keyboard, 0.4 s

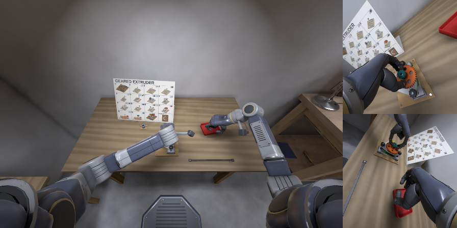R 247 608 375, -1 100 0, -94 -1 34, 11, tips 17 29 107, 18 65 108, 6 44 74, -10 40 66, -21 39 59. L -4 632 357, -1 100 0, 5 0 -100, 36, tips 14 -21 124, 25 -72 126, 6 -72 125, -10 -42 58, -22 -41 52. Base. Head 0 50. Camera 733, 0 77 64, 100 0 0

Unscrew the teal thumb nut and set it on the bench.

L> d1 k1 e44 index -1 1 -1 middle 0 2 0 ring 0 2 5 little -1 1 3
